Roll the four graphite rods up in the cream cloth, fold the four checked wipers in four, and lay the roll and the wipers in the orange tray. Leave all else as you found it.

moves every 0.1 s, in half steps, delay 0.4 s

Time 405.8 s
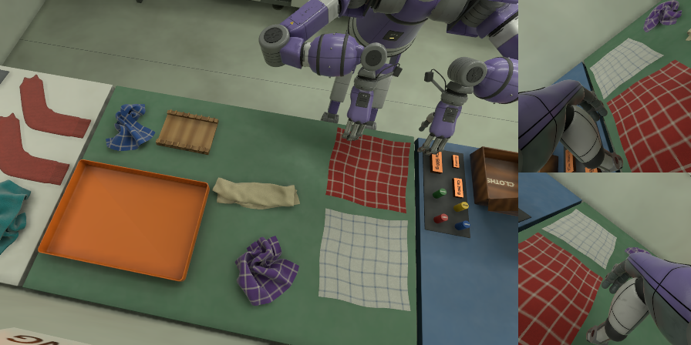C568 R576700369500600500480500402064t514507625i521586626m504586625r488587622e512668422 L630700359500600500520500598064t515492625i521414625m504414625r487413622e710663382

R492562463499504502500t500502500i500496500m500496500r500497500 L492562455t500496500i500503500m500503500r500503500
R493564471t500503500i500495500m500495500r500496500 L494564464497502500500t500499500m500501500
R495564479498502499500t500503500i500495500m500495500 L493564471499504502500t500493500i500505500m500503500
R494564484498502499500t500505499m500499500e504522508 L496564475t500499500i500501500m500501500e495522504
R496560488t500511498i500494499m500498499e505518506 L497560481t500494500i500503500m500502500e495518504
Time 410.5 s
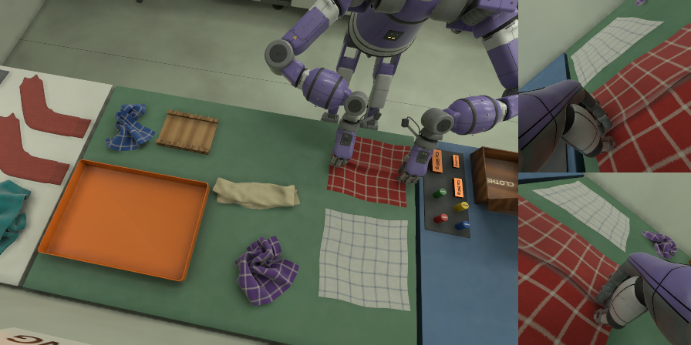C568 R573736357500600500476500403005t514534625i521554626m504554626r488553622e517684425 L627737343500600499525501597007t515466624i521442626m504447625r487449622e706680385

Rt501512497i499495498m500499498 Lt500498499i500507498m500501499r500501500
R499508502t501516496i499493498m500498498 Lt500494499i500504499m500503499
Lt500489497i500506498m501505498
Lt500486496i499508497m501506498
hold
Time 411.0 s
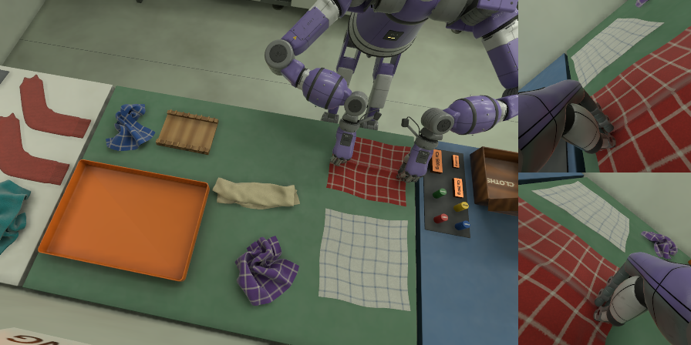C568 R573736357500600499476499403000t514536625i521551626m504551625r488547622e517684425 L626736343500600499525501597002t516466625i521448626m504450626r487453621e706680385

L504508501
Rt501514496
hold
hold
hold
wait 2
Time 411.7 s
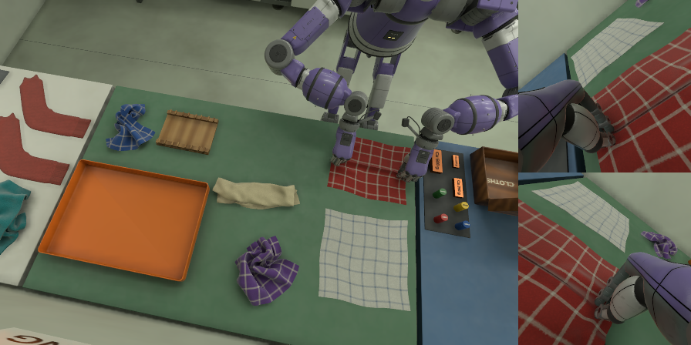C568 R573736357500600499476499403000t514537626i522551626m504550625r488547622e517684425 L626736343500600499525501597000t516463625i521448626m504451626r487453621e707680385

L503510500
hold
hold
L503508502
hold
hold
hold
R500506500 L503510500
hold
hold
R497508500
L504508501
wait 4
R500504500 L503506500
R500500500 L503502500
R498496499 L503496500
R498490499 L503490500
R498486499 L501486498
R500484497 L500482497
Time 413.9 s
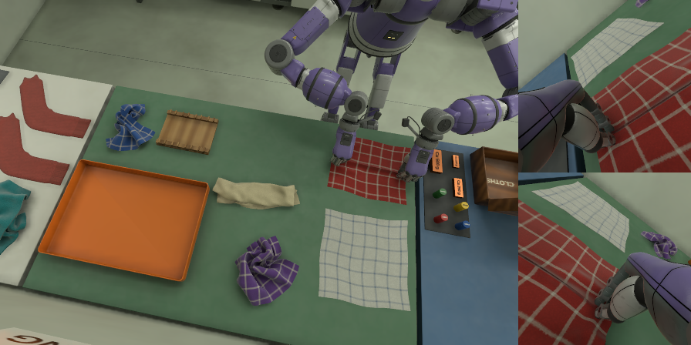C568 R573736357500600499476499403000t514539625i522551626m504550625r488547622e517684425 L627736343500600499525501597000t516463625i521448626m504451626r487453621e707680385

R500484497 L500482497
R500482497 L500484500
R500482497 L500484500
R500484497 L498484499
R500488497 L500486497
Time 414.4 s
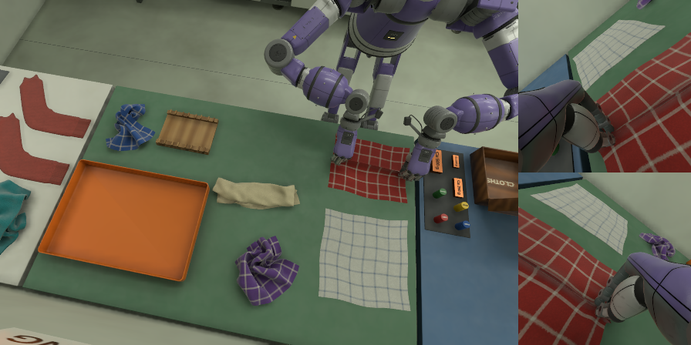C568 R573732356500600500476500403000t514539625i522551626m504550625r488547622e516683424 L627732342500600499524501597000t516463625i521448626m504451626r487453621e707678384

R500490497 L501490498
hold
hold
hold
hold
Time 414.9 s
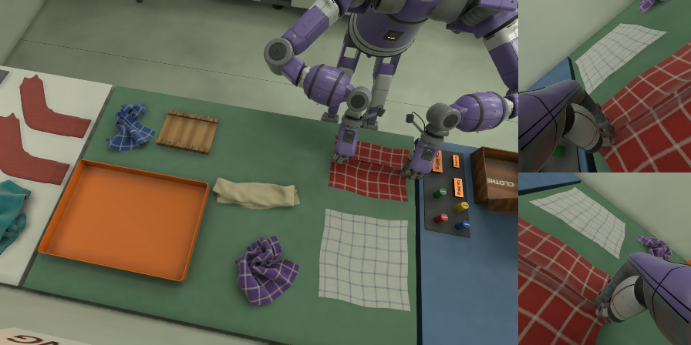C568 R573729356500600500476500403000t514539625i522551626m504550625r488547622e516681424 L627729342500600499525501597000t516463625i521448626m504451626r487453621e707677384

hold
R498492499 L498492499
R498482496 L498480496
R499468492 L497468493502498501500
R498460489 L497462493
R498458486500498500500 L499458492
R498460486e499476484 L498458489500498500500e497476490
R497458483 L496458488e492474487
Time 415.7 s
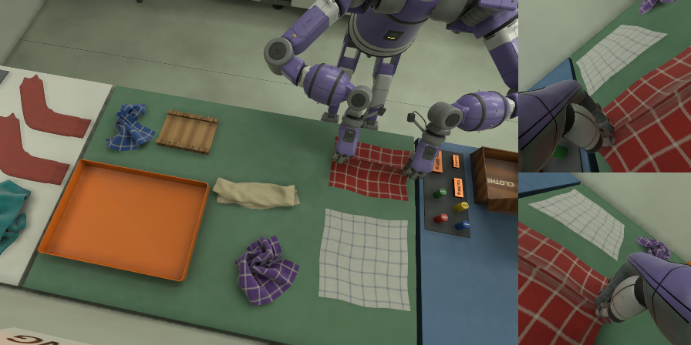C568 R573726355500600500476500403000t514539625i522551626m504550625r488547622e516680423 L627726342500600499524501597000t516463625i521448626m504451626r487453621e707675383

R497462483502498501500 L498460486500498500500
R497462481 L497460483500498500500
R496462478500498500500 L495462482
R494462477 L495464482500498500500
R493464475500498500500 L497464481500496500500
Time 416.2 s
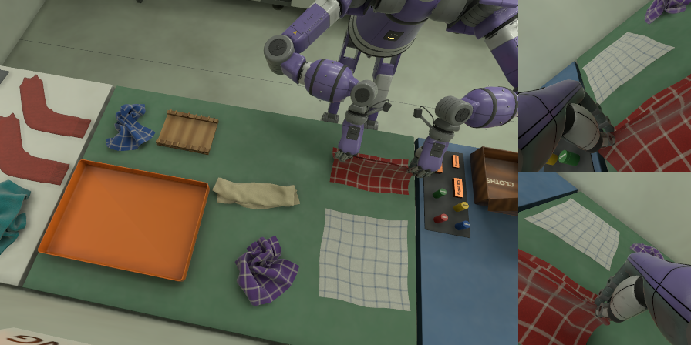C568 R572714351500600500477500403000t514539625i522551626m504550625r488547622e516675419 L626714339499600500522500597000t516463625i521448626m504451626r487453621e706670381

R494466474500496500500 L496466478
R495466472 L494466477500498500500
R497472476500498500500 L495472479500498500500
R497482483 L498482486
R497490490 L499490492
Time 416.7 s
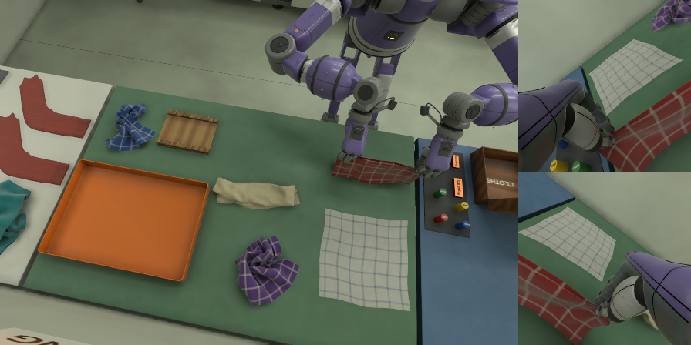C568 R571706345500600500479500402000t514539625i522551626m504550625r488547622e517670416 L625705334499600500520500598000t516463625i521448626m504451626r487453621e703666378

hold
hold
hold
hold
hold
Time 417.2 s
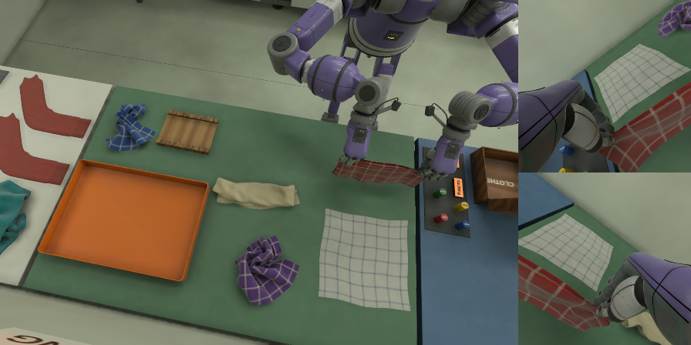C568 R570700341500600500480500402000t514539625i522551626m504550625r488547622e519668414 L624700330499600500519500598000t516463625i521448626m504451626r487453621e701664377

hold
hold
hold
hold
hold
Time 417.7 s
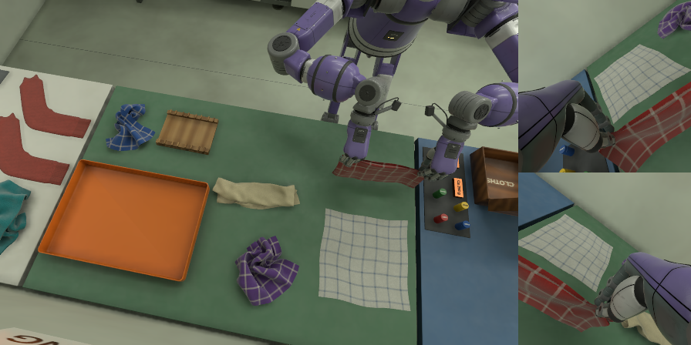C568 R570700341500600500480500402000t514539625i522551626m504550625r488547622e519668414 L624700330499600500519500598000t516463625i521448626m504451626r487453621e701664377

hold
hold
hold
hold
hold
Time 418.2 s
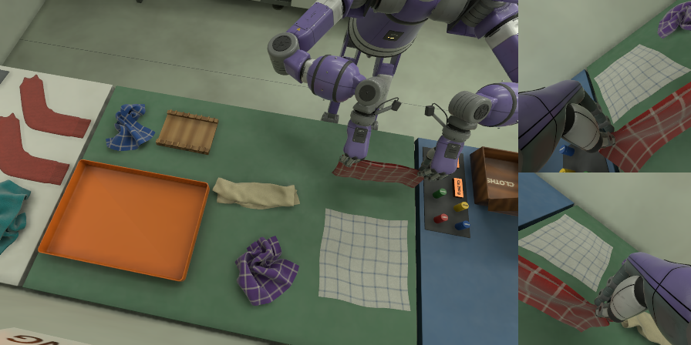C568 R570700341500600500480500402000t514539625i522551626m504550625r488547622e519668414 L624700330499600500519500598000t516463625i521448626m504451626r487453621e701664377

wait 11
R501504506 L501504506
R502510514497500500500 L502508514498500499500
R504514522 L504514522497500500500
R505518528494500501500 L506518526494500501500
R507522529494500501500 L507522529494500501500
R507522529494498501500e486508520 L505524531494500501500e518508510
R505522528493500500500 L507522529492500501500
R507522529492500501500 L504522529492500501500
R507524529490500503500 L504524529492500501500
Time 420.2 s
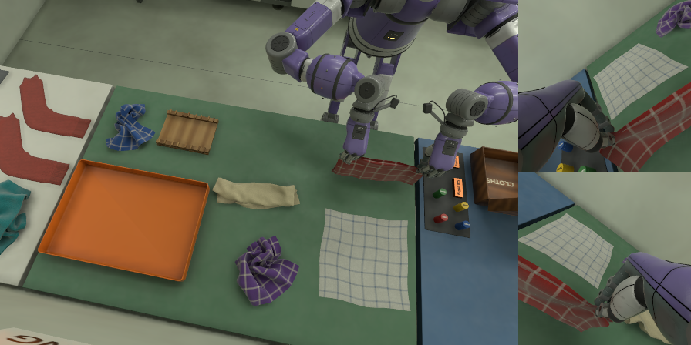C568 R571704346499600496480496402000t514539625i522551626m504550625r488547622e516671417 L625704336499600496519504598000t516463625i521448626m504451626r487453621e704667379

R505526528490500503500 L505524528490500503500
R505526528490500500500 L505526528489500502500
R505526528490500500500 L506526526490500500500
R506526526490500503500 L504526525492500501500
R506526523490500503500 L504528525490500503500
